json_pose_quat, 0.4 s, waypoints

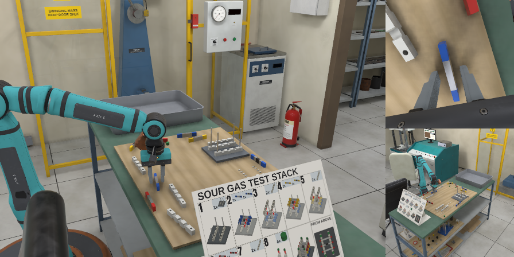R 461 214 34, 0 0 -100, -81 -59 0, 34. Base. Camera 1065 -829 758, -37 84 -39, 92 40 1
{"arm": {"position": [0.461, 0.214, 0.034], "rotation": [0.002, -0.892, 0.453, 0.001], "gripper": 0.034}, "base": [0.000, 0.000, 0.000]}

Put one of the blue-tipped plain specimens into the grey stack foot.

{"arm": {"position": [0.461, 0.213, 0.032], "rotation": [-0.001, -0.892, 0.453, -0.001], "gripper": 0.000}}
